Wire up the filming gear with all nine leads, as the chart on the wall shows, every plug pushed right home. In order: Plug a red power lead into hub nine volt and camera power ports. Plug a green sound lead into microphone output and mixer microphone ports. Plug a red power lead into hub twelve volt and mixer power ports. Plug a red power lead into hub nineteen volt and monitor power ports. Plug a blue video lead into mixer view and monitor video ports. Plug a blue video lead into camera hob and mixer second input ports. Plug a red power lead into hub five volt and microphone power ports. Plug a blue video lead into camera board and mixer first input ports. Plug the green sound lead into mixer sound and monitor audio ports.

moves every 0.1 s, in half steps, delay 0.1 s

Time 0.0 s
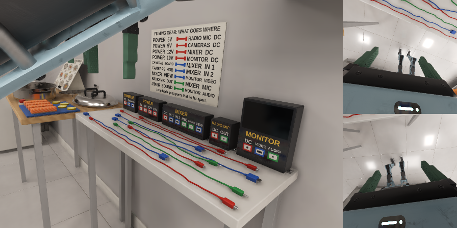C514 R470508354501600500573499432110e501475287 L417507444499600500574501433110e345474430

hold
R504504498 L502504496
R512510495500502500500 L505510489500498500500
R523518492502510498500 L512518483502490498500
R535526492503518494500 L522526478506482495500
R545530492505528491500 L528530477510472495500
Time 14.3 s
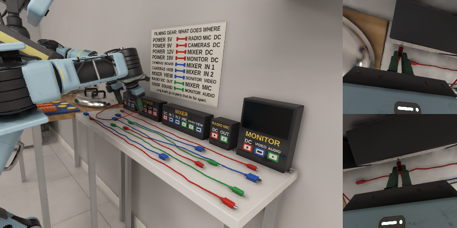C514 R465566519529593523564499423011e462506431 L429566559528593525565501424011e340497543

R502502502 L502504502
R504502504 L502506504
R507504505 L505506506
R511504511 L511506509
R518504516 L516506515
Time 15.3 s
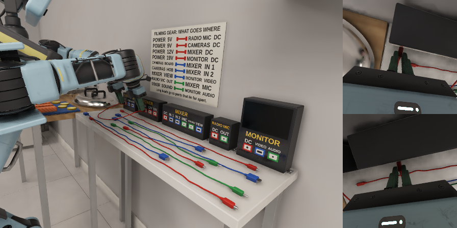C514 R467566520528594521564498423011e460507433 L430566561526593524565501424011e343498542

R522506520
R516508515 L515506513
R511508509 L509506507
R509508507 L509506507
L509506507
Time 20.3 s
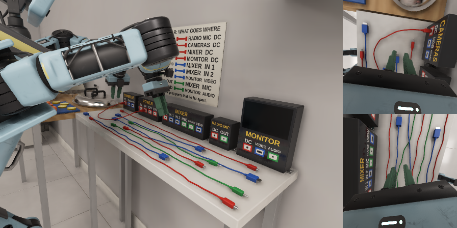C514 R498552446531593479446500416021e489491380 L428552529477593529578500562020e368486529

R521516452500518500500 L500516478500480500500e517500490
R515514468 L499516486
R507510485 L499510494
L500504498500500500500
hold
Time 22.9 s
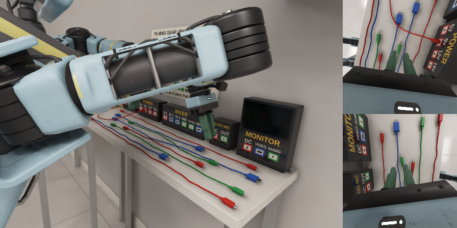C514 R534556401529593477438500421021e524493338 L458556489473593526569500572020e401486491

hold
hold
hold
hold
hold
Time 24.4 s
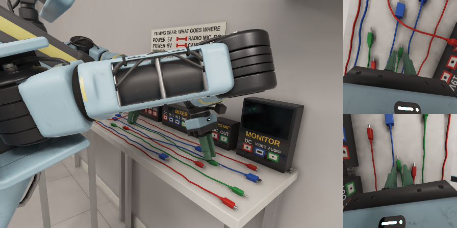C514 R534574398529592475436499423018e526502338 L455574492472592526569500572020e402496495

R504514498 L498510502
R502508498 L498508502
hold
R502502502500500500482 L498508502500500502480
hold
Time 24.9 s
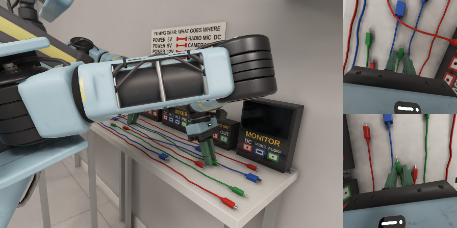C514 R534575398529592475436500423015e526503338 L455575492473592526570500572020e402496495

hold
R500502500
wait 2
R500488500 L498494502
R502470502e496480496 L500474502500502500500e496480496
R509440511500492500500e494466497 L511442505500510500500e493466491
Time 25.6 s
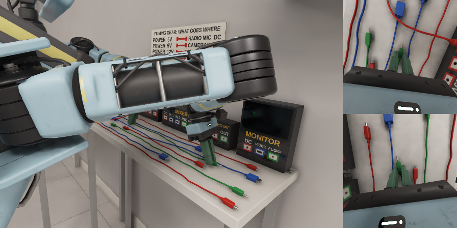C514 R535574398529592475436499423011e526501338 L455574493472592527570501572011e401494494

R516424517500482500500e492464497 L521424506500520500500e495462488
R518434518500474500500e494474497 L528432503500530500500
R518450520500470500500e494476497 L532448501500536500500
R516466521500468500500e496486498 L532466495500538500500
R512472521500468498500 L533472491500540500500
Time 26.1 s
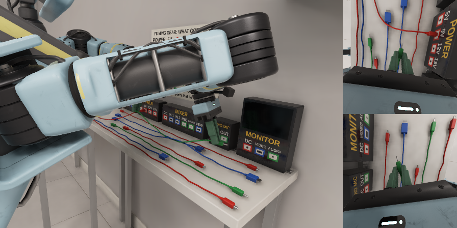C514 R539558403533593481452499412011e524494337 L462558493479592532585501553011e401487492

R510478519500468498500 L537478486500540500500
R508482519500466500500 L540480482500538500500
R506486518500466500500 L542486476500538498500
R504488518502468500500 L543488472502540498500
R502492518502468500500 L543492466502540500500
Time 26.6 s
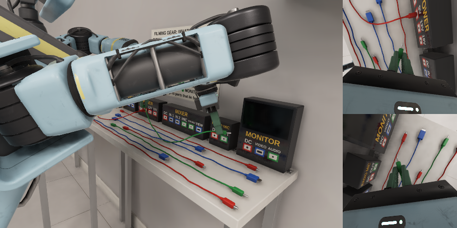C514 R541553408537592492482499402011e524493335 L472553489492592537598500519011e405486488

R500494518500468500500 L547494463500540500500
R498498518500466500500 L546498461498538500500
R498500518500466500500 L546502459500538498500
R497502514500468500500e501500492 L546504457500538498500e524502482
R495504513500468500500e501500492 L544504457500540500500e524500480
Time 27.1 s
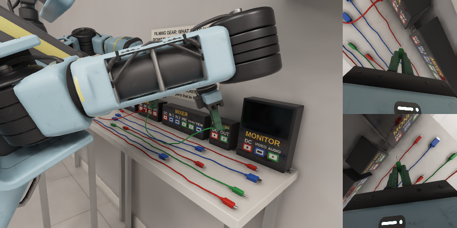C514 R541552413538592504512499401011e525494334 L484552478506592538598500482011e412487484

R493508513500468500500e501502490 L544506457500540500500
R493510513500468500500 L542510458500538498500
R495510513500468500500 L540512462500538498500
R495514513502468500500 L537512464500538500500
R495518511502466500500 L535516466500540500500
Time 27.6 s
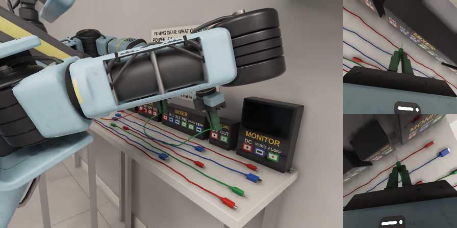C514 R539554416535593515541499409011e525496331 L496554467519592533586501448011e418489480

R495522509500468500500 L533522469500538498500
R499536510500472500500 L534538475500534498500
R501548514500476500500 L534548481500528500500
R505548512500486500500 L525548491500516500500
R507538507 L514538501
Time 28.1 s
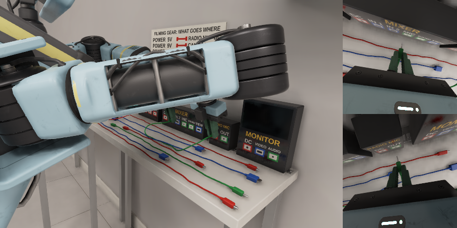C514 R539563419530593523564499423011e527502330 L505563460528592526566501425011e422497478

R502520504 L504520502
hold
hold
L498500500
hold
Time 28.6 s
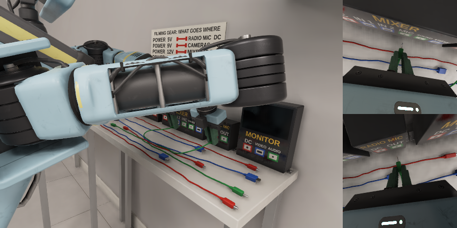C514 R540567420530592523564499423011e527503331 L506567461529592526565501424011e423498478

hold
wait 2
R504500500 L502498502
R508500501 L506498503500502502500
R515500505 L511498509
R519500510 L515498513
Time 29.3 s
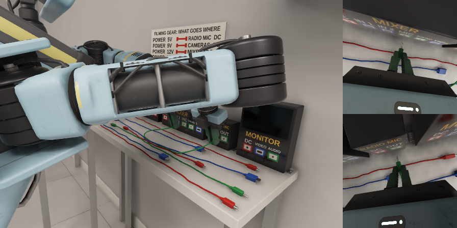C514 R541567420530593523564499423011e527503331 L507567462528592526565502424011e423499478

R519500512 L517500514
R516500515 L517500512502500500500
R516498515e498492516 L515500513
R515498513e498492516 L513500513
R513498513e499500512 L515502513
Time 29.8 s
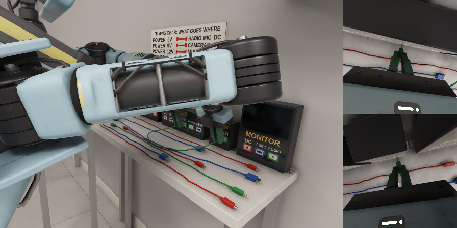C514 R545567423529593523564499423011e527503335 L511566465528592526565502424011e425500476

R517500514 L518502516
R520500516 L518502516
R520500518502500498500 L520502518
R520500520 L522504520
R516500515 L518504516
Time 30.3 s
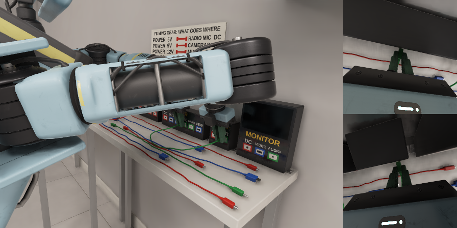C514 R547567425529593521564498423011e527503338 L513566466527593526565503424011e427502475

hold
L517504514
R509500509 L511504511
R504500504 L505504506
R502500504
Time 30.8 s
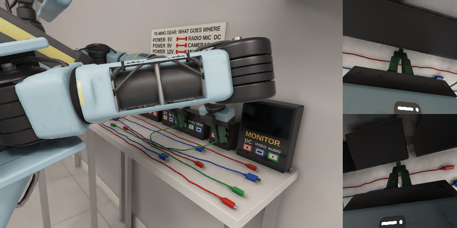C514 R547567425529593522564498423011e527503337 L513566466527593526565502424011e426502476

L505502506
L505502506
hold
R502502502500500500500 L502502502500500500500
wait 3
R500500500 L500500500
hold
hold
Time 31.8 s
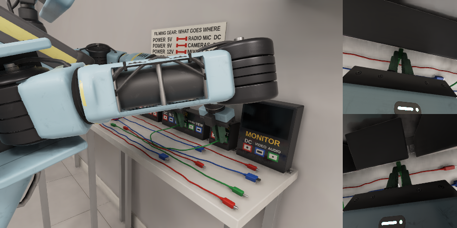C514 R547567425529593522564498423011e527503337 L513566466528592526565502424011e426501476

hold
R500500500500500500510 L500500500500500500510
R500500500500500500509
hold
hold
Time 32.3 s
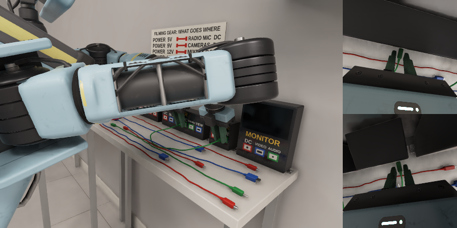C514 R547567425529593522564498423020e527503337 L513566466528592526565502424021e426501476

hold
R502494500 L500496502
R502484500502500500500 L498486504
R499468490502502498500 L488470505500496498500
R494452478500506498500 L474452503500492498500
R491450471500514500500 L462450500500484500500
R489460467500526502500 L458458500500472500500
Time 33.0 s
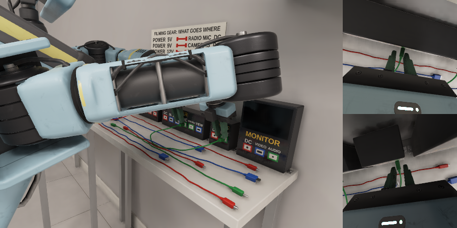C514 R547559422531592522561498421020e526499332 L509559467528592527568502426021e422495478

R489472469500532500500 L462472498500464502500
R491478473500534500500 L466480499500462502500
R491486473500536500500 L466484499500462500500
R489488473500536502500 L464488500500460500500
R487490473498536502500e494480501 L462490498498460500500
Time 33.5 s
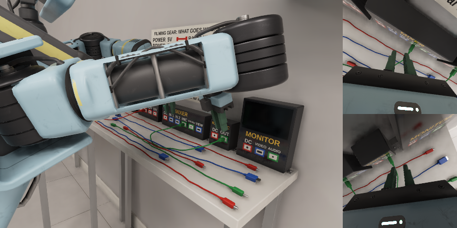C514 R544553414536592513534499406020e525496330 L499552467518592535588501453021e420489478

R489492473498534500500e494480501 L464492498498462502500
R489494473500534500500e496488500 L462494500500462502500
R489494473500536500500e498492498 L462494498500460500500
R487496471500536500500 L462496498500460500500
R487498473500534500500 L462498498500462500500e494486499
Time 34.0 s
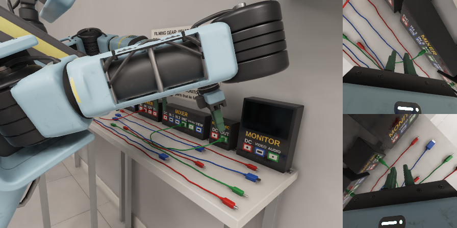C514 R541550407538592500502500400020e524492330 L488550466504592538599500488021e418486478

R487500473498534502500 L462500498500462500500e494484497
R487500473498534502500 L462500498500462500500e492492503
R487502473500536500500 L462502498498460502500e492496505
R487502473500536500500 L464502498498460502500
R487504475500534500500 L466504497500462500500
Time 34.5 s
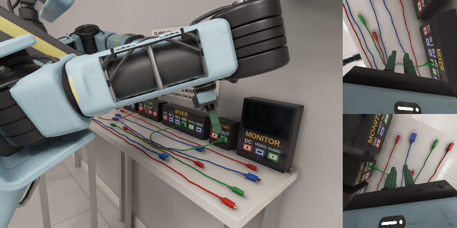C514 R537550399536593488469500405020e524491329 L478550466490592537597500524021e416484478

R489504475500534500500 L465506495500462500500
R488506477500536500500 L467506495500462500500
R488506479500536502500 L470506497500460500500
R488508481500534502500 L470506497498460500500
R488508481500534500500 L472508497498462500500
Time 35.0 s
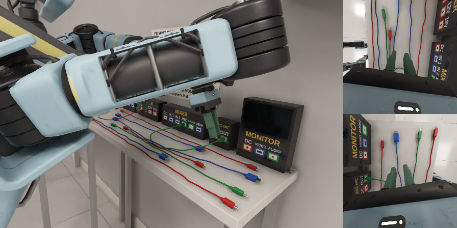C514 R534552393530593478440500420020e524492329 L469552465478592531582499558021e414484480

R488508483500530500500 L474510497500466500500
R488510483498526500500 L475510494500472500500
R489514487500518500500 L479512494500482500500e496498502
R487516493500508500500 L485516491500490500500e498498500
R491512495 L493512493
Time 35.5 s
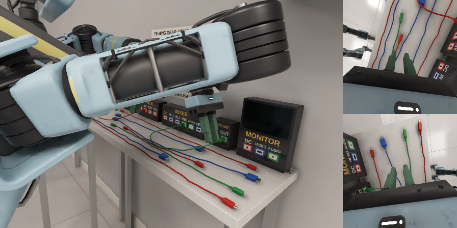C514 R531555389524593472424500435020e525494329 L463555463472593525565499576021e412484482

hold
hold
L500500500
R500500500500502500500 B500503500
B500510500
B499518501
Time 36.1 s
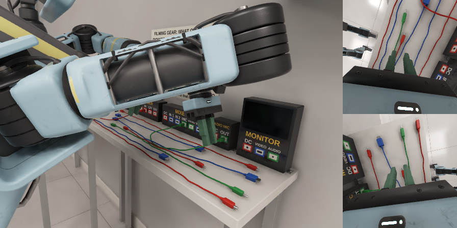C514 R530556389524593471423500436020e524494330 L462556463471593525564499577021e411484483

L496500504498500500500 B499522501
B499521501
B499514500
hold
hold
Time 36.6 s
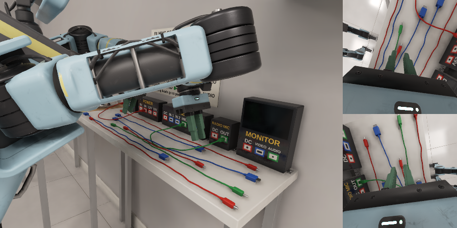C514 R522556397524593471423500436020e518494336 L454556471471593524564500577021e405484490

hold
hold
hold
hold
R500500500
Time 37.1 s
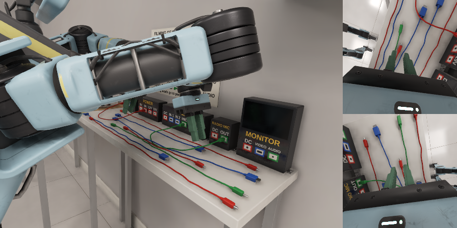C514 R523556396524593471423500436020e518494336 L455556470471593524564500577021e405484489

hold
hold
R498512502 L500510500500504500497
R496524502 L502524498500510500500
R498540502 L504540498500520502500
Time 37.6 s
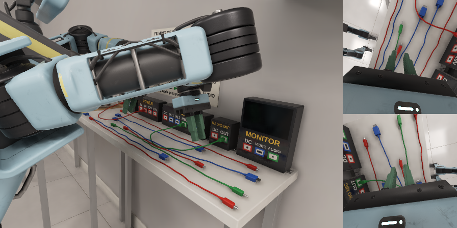C514 R523558396524593471423500436020e518495337 L455557470472593524566500575018e406485490

R500552502498502500500 L502550500502528502500
R500560500 L498556502502522502500
R504556496 L496554504
R505548493 L495546507
R505538493 L495536507
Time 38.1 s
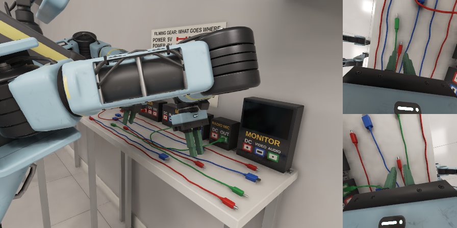C514 R523571396524592470422500437020e520502338 L455571471474592530576501564018e408492491

R504524496 L494522505
R502510498 L496512502
L498508502
R502504498
R502504498500500500480 L498508502498500500482
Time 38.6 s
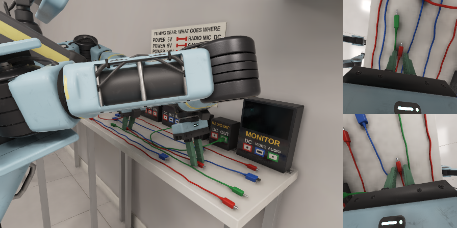C514 R524575395524593471423500437020e520503338 L454574471475592530576500564018e408493491

hold
hold
R502504500
hold
hold
R502494500e498490500 L498496502
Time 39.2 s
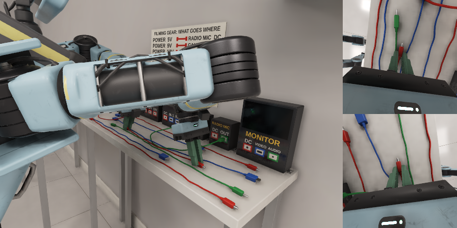C514 R523575395524593471423500437011e520503338 L454574471475592529577500564011e408493492

R504478504 L502482504
R511452513500494500500 L511458513500504500500
R516434525500488500500 L520438522502512500500e489466493
R516432541502478500500 L529434533502524498500e487468495
R513442553502466500500 L534444539500534498500e486476499
